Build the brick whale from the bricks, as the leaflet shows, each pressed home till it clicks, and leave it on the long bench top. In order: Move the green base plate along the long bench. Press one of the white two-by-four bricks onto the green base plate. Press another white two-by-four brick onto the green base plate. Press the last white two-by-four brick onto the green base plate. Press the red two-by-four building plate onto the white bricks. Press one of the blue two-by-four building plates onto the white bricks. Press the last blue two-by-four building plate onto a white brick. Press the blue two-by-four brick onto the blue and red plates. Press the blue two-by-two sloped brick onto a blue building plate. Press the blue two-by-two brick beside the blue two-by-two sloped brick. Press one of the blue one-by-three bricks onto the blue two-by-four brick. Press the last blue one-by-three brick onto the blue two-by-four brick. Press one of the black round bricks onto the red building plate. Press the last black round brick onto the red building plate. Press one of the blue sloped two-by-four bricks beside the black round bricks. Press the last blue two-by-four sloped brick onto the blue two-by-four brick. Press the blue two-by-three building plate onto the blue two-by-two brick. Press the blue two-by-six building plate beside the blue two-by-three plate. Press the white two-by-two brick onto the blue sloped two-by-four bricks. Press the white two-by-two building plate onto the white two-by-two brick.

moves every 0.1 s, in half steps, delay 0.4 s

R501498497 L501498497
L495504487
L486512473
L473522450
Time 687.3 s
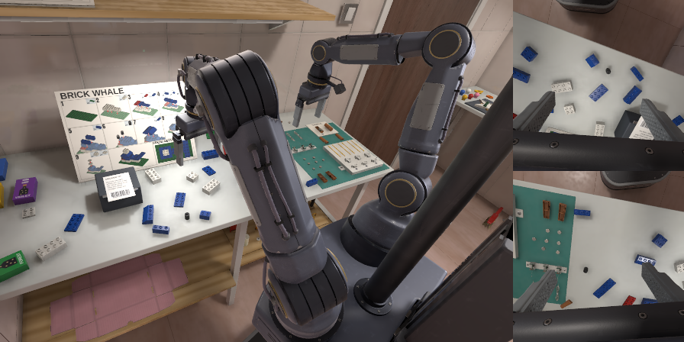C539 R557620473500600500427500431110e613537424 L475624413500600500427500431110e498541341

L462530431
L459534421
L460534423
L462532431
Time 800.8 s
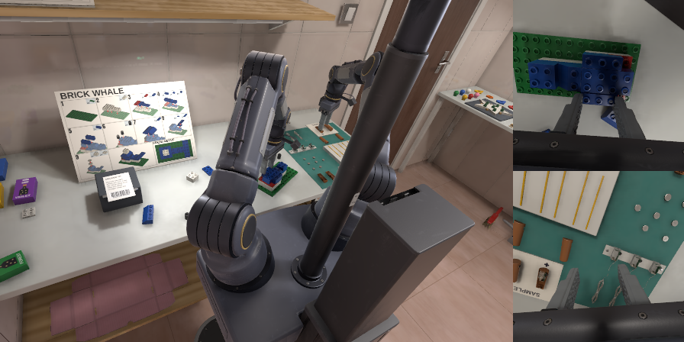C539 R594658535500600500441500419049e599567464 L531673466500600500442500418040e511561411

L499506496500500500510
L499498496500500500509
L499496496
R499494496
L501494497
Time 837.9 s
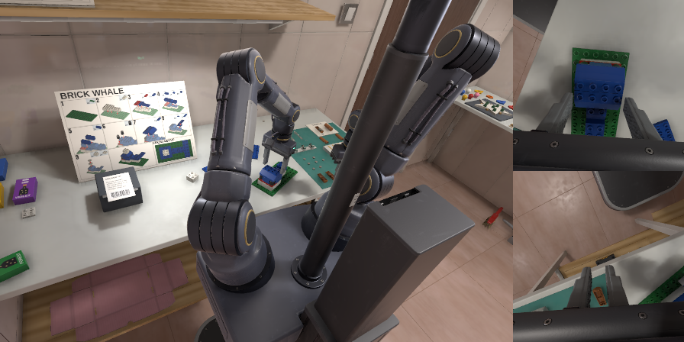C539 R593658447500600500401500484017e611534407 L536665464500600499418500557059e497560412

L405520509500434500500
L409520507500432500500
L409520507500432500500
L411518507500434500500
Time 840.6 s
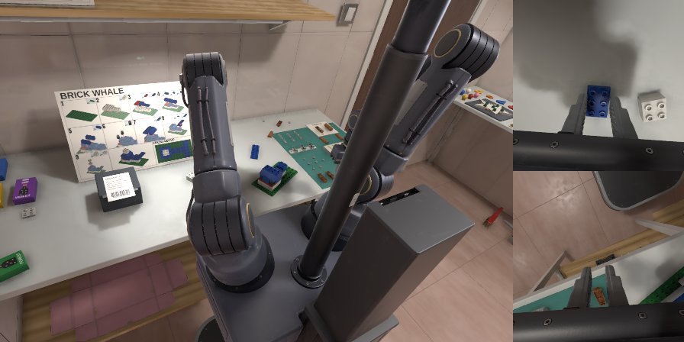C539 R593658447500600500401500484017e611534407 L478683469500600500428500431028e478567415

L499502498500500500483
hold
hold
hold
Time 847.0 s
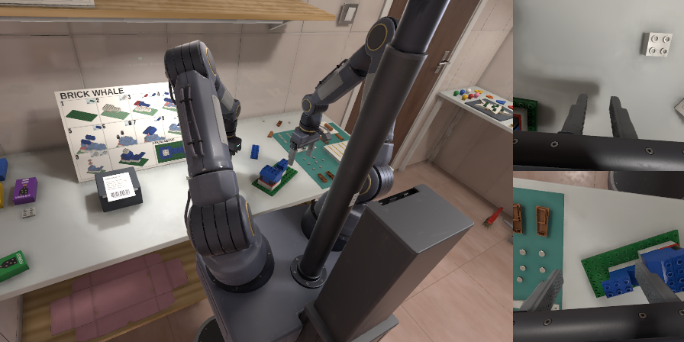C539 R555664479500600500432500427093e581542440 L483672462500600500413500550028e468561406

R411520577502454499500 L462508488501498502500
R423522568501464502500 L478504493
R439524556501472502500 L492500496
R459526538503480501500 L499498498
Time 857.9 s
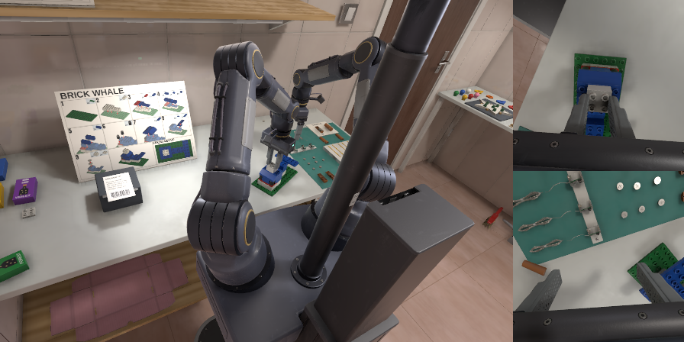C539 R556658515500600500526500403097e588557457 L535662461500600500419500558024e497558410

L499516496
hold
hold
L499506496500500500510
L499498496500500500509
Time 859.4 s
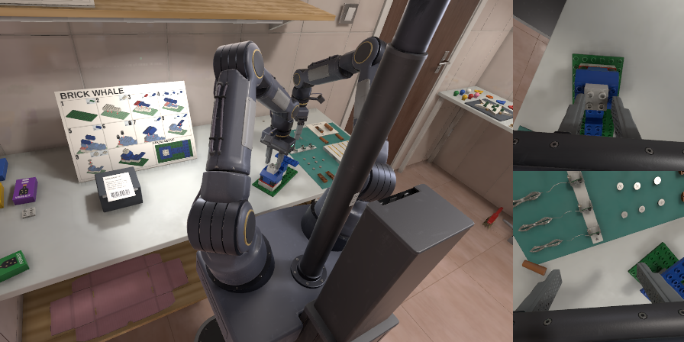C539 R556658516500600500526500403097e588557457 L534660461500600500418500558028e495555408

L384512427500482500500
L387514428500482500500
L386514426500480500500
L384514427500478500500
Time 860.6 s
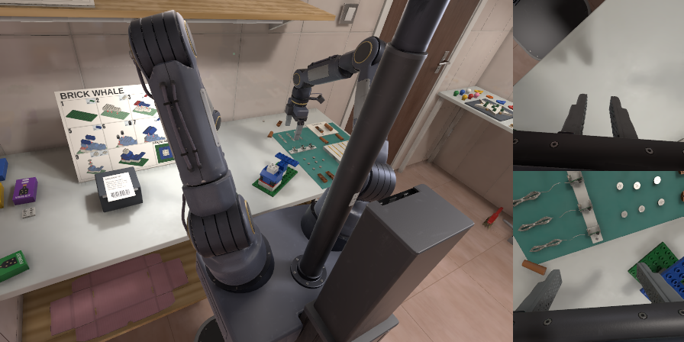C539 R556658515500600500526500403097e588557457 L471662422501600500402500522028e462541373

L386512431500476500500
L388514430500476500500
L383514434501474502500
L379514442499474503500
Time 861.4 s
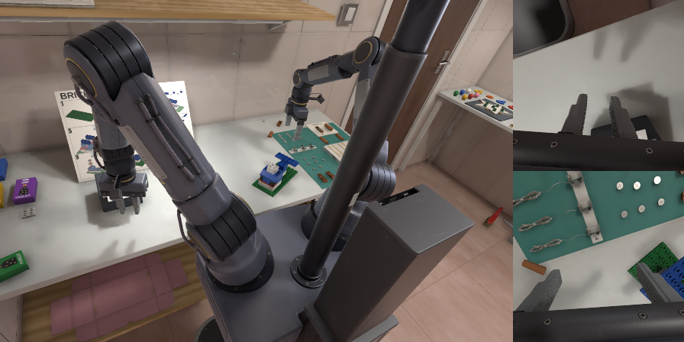C539 R556658515500600500526500403097e588557457 L423668393500600500401500485028e448545357

L374514522500480500500
L374514533500482500500
L376512538501482502500
L388510536501484502500
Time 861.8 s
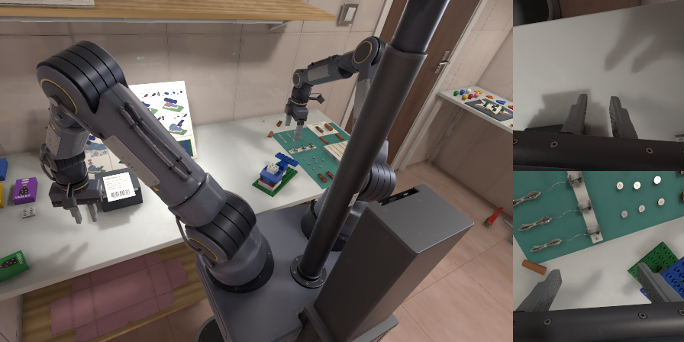C539 R556658515500600500526500403097e588557457 L395672388500600500405501469028e436556359

L403508531501488502500
L420508525501490502500
L441504519499492504500
L460502512
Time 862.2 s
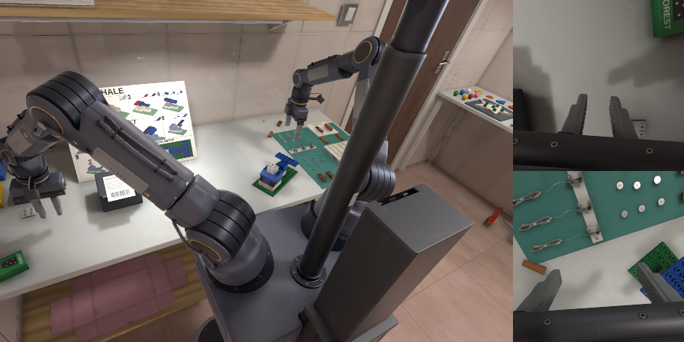C539 R556658515500600500526500403097e588557457 L369675394501600500410501457028e425574366

L479498506501498502500
L492498503
L498498501
hold
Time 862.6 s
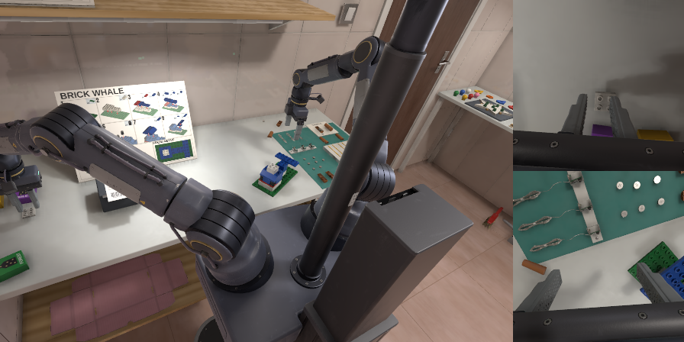C539 R556658515500600500526500403097e588557457 L353677399500600500413500451028e419588371

hold
hold
hold
hold
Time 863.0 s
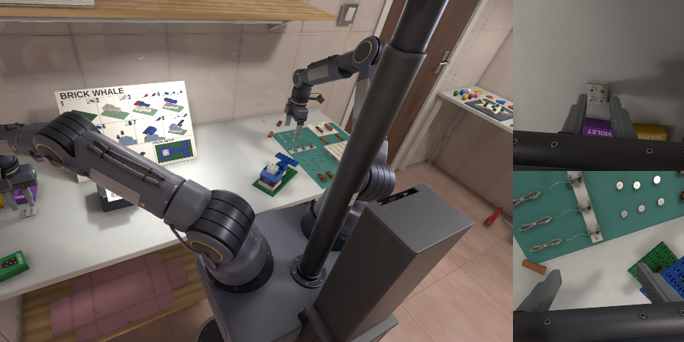C539 R556658515500600500526500403097e588557457 L351677400500600500413500450028e419591371

L504496501
L505496502
hold
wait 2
L502506499
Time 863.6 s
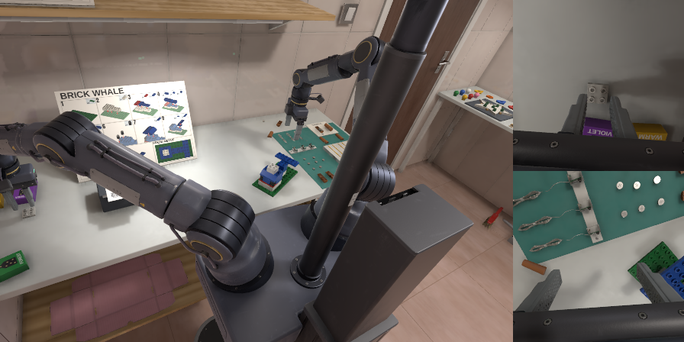C539 R556658515500600500526500403097e588557457 L351677400500600500413500450028e419590371

L502514499
L502522499
L502524499
L502524499
L502518499
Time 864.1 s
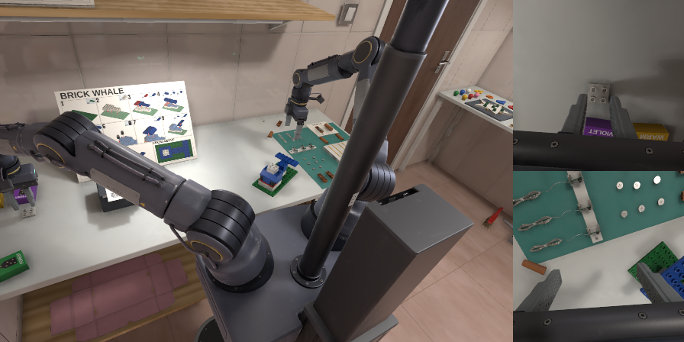C539 R556658515500600500526500403097e588557457 L352678400500600500413500450028e419591371

L502512499
L502506499
L502502499
L502502499500500500483
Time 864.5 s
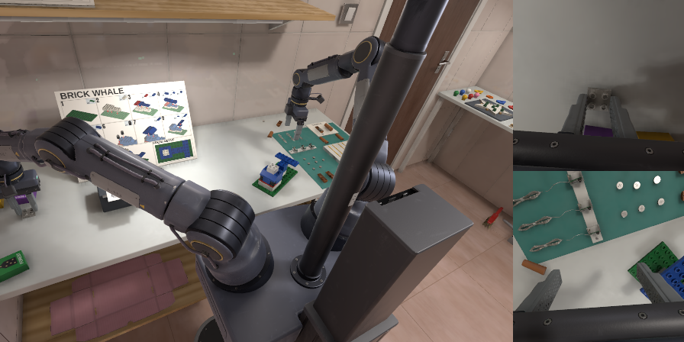C539 R556658515500600500526500403097e588557457 L351683400500600500413500450028e418594372

hold
hold
hold
hold
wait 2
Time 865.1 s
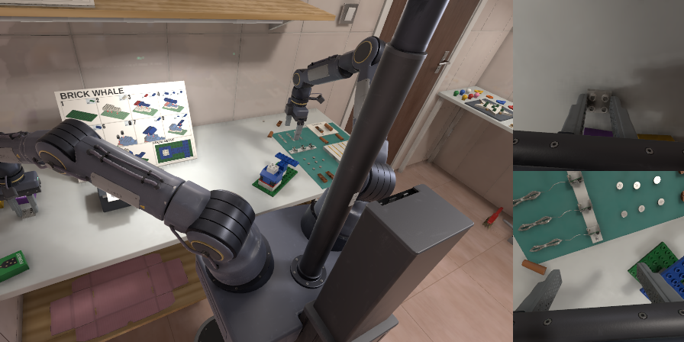C539 R556658515500600500526500403097e588557457 L351684400500600500413500450028e418595372

hold
L504484499
L506466498
L519446493500498500500
L542444487500496500500
L573452478500496500500
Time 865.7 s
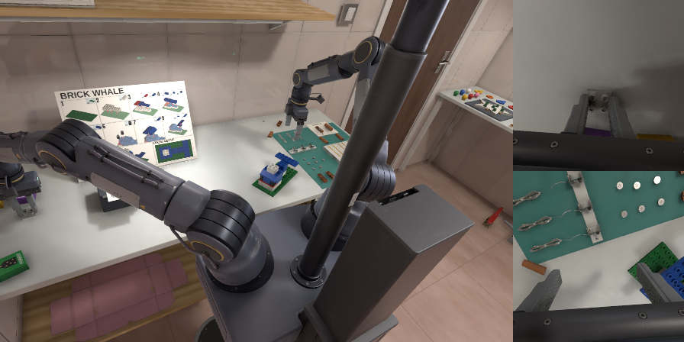C539 R556658515500600500526500403097e588557457 L352683401500600500413500450024e418594372

L602466470500496500500
L619476464500494500500
L626482461499494498500
L633484463499492498500
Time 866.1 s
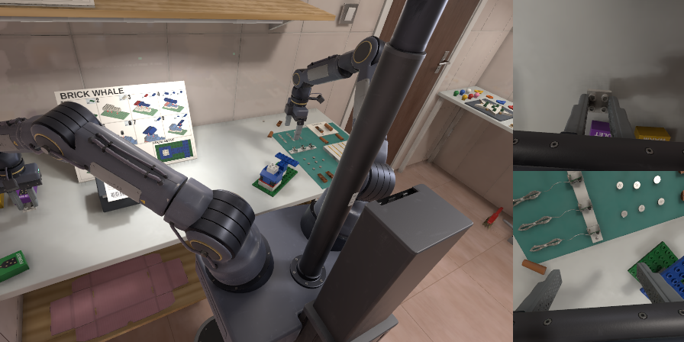C539 R556658515500600500526500403097e588557457 L359673398500600500414500449024e423578368

L633484467499492498500
L635484479499492498500
L636486494499492498500
L630486513499492498500
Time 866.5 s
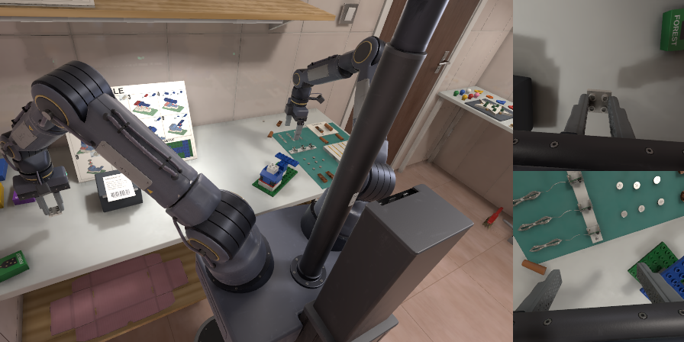C539 R556658515500600500526500403097e588557457 L385669391499600500417500445024e435557362

L631484527499492498500
L626484544499492498500
L620484555499492498500
L614486563499492498500
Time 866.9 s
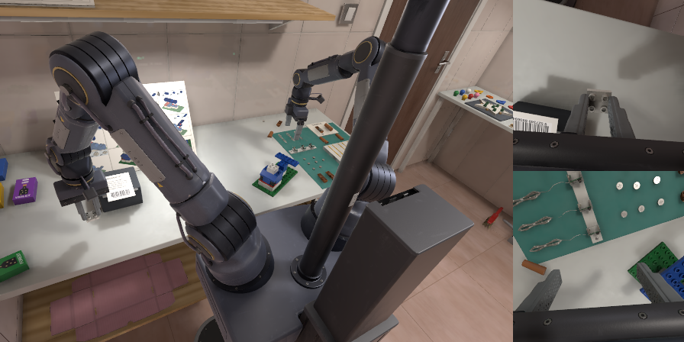C539 R556658515500600500526500403097e588557457 L412666390499600500420500440024e448545358

L616484567500490500500
L616484569500490500500
L614486567502490499500
L614486567501490497500
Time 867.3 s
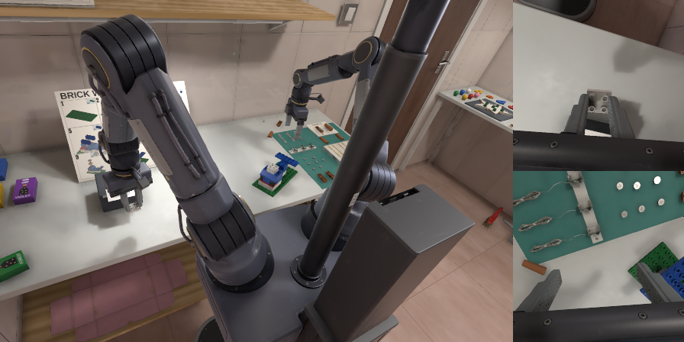C539 R556658515500600500526500403097e588557457 L440663403500600500424500435024e458540361

L616486567501492497500
L614484567500492500500
L614484567500492500500
L616484567502490499500
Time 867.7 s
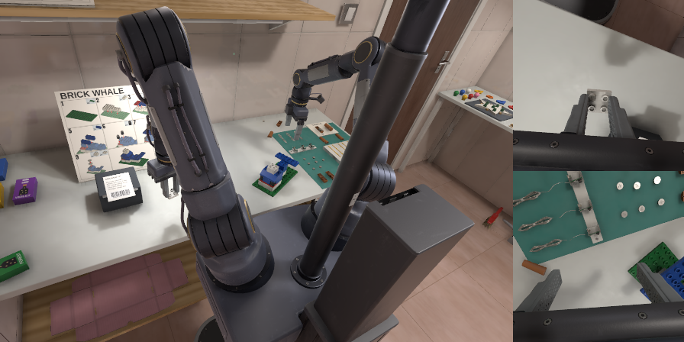C539 R556658515500600500526500403097e588557457 L464660417500600500429500429024e467538370

L616486567502492499500
L614486567502492499500
L612484568499492498500e554520549
L609484565499492498500e553522547
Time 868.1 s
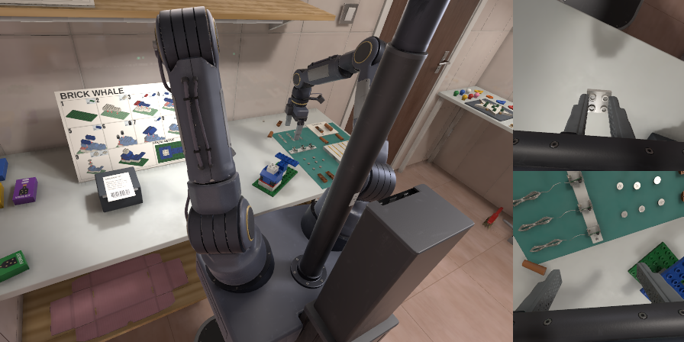C539 R556658515500600500526500403097e588557457 L488657432499600500434500425024e479538380

L610486564502494499500e559526547
L607488561502494499500e562528543
L602492559
L584502550502496499500
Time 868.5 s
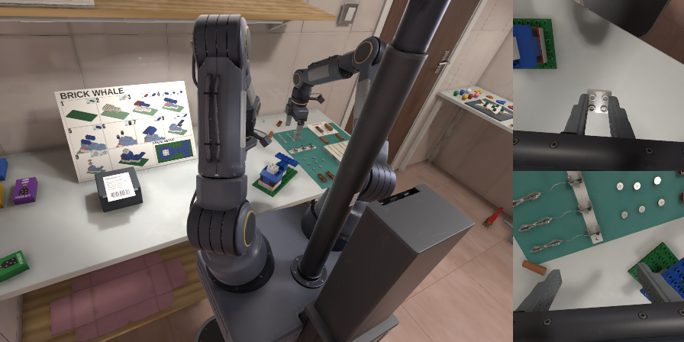C539 R556658516500600500526500403097e588557457 L511654447500600499438499421024e491542391

L567514539502496499500
L538524522
L516526509
L503520501
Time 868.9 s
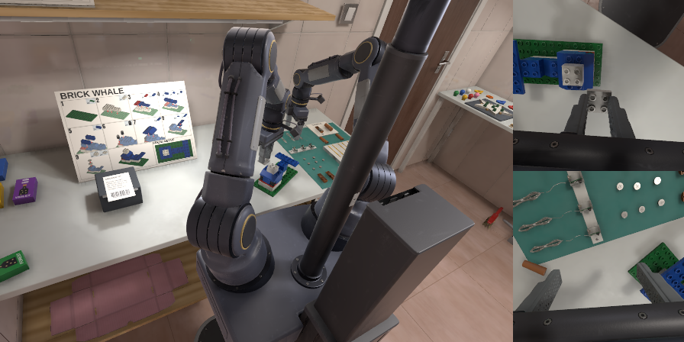C539 R556658516500600500526500403097e588557457 L530653458500600500440500420024e504548399

L499508498
hold
hold
hold
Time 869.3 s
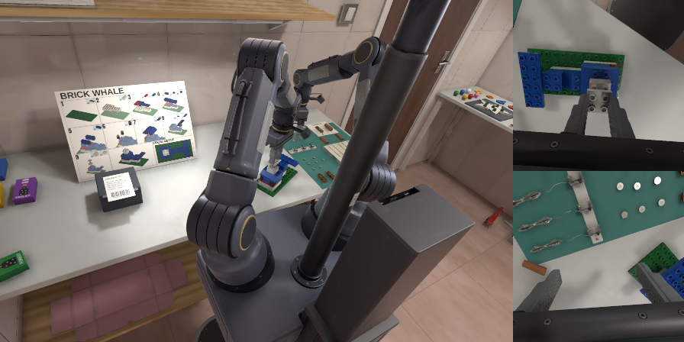C539 R556658515500600500526500403097e588557457 L535658461500600500441500419024e509552404

hold
hold
L497500497
hold
L497500497
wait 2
L502500495500498500500
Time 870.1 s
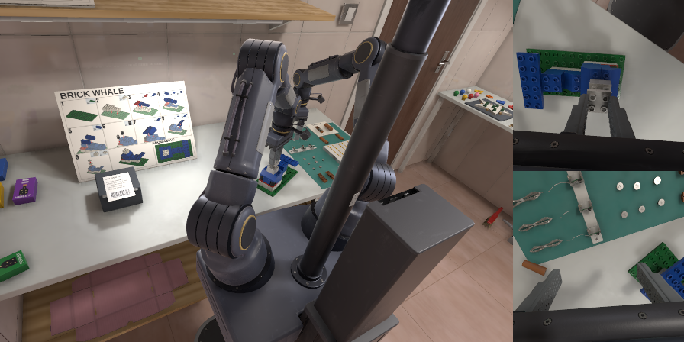C539 R556658515500600500526500403097e588557457 L535658461500600500441500419024e509553404

L504502494500496500500
L504504494
L501506496
L499508496
L499508496
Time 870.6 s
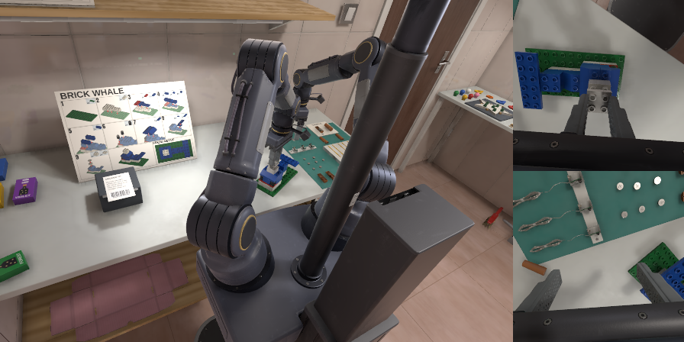C539 R556658515500600500526500403097e588557457 L535659461500600500442500418024e509553404

L499508498
L499508498
L499510498
L499514498
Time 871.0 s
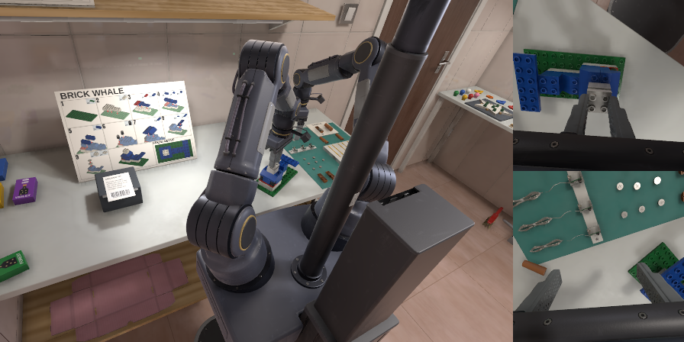C539 R556658515500600500526500403097e588557457 L536661460500600500443500418024e510553404

L499516496
L499516496
hold
hold
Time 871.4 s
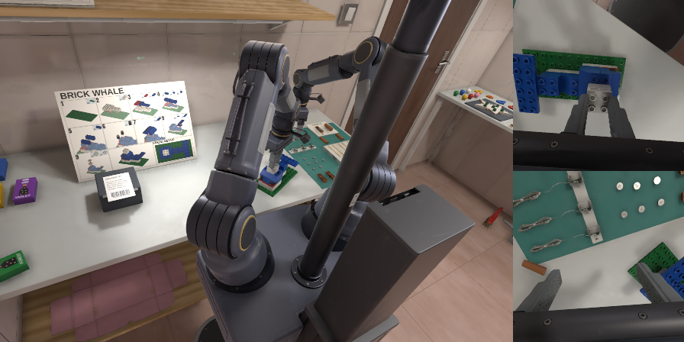C539 R556658515500600500526500403097e588557457 L536662460500600500443500418024e510554405

L499506498500500500510
L499498498500500500509
L499496498
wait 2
L499492496
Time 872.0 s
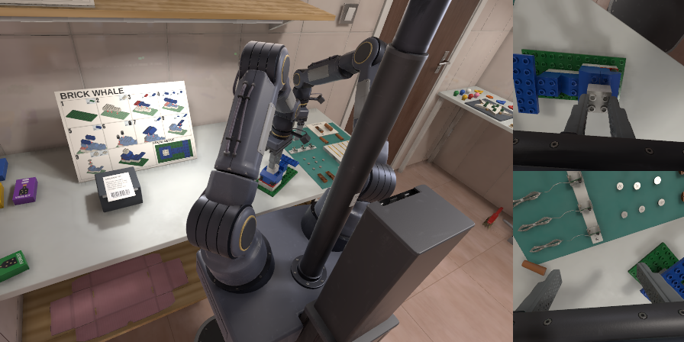C539 R556658516500600500526500403097e588557457 L536662460500600500443500418030e510554405

L496476495
L490458491
L470444477
L450444463
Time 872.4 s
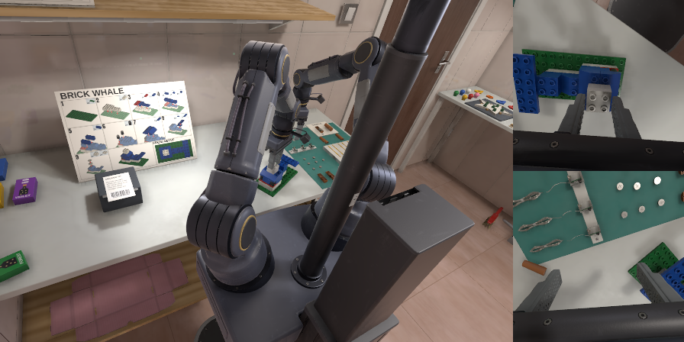C539 R556658515500600500526500403097e588557457 L536661460500600500443500418033e510553404

L437452455
L434462452
L442472457
L454478466
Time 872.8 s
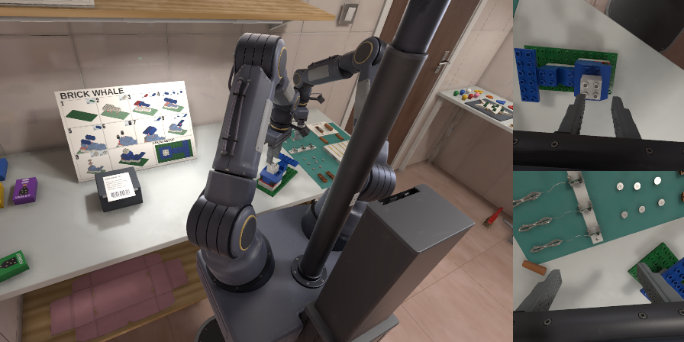C539 R556658515500600500526500403097e588557457 L530651456500600500443500418033e504547397

L468486475
L477490483
L488494490
hold
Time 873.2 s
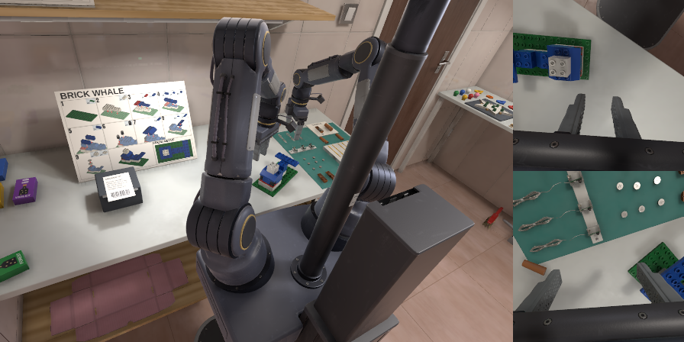C539 R556658515500600500526500403097e588557457 L518645448500600500443500418033e496540388

hold
hold
hold
hold
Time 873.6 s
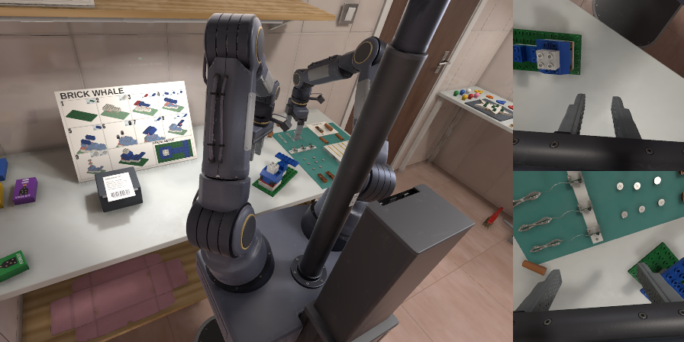C539 R556658515500600500526500403097e588557457 L515643446500600500443500418033e494539386

hold
hold
hold
hold
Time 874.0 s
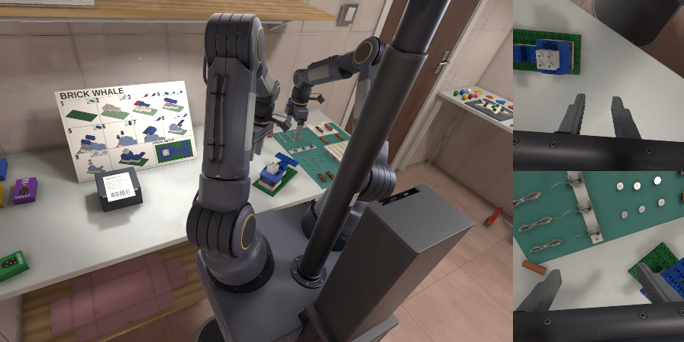C539 R556658515500600500526500403097e588557457 L515643446500600500443500418033e494539386

hold
hold
hold
hold
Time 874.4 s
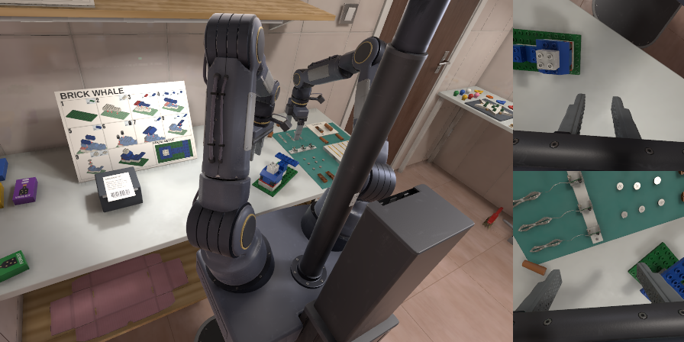C539 R556658515500600500526500403097e588557457 L515643446500600500443500418033e494539386

done
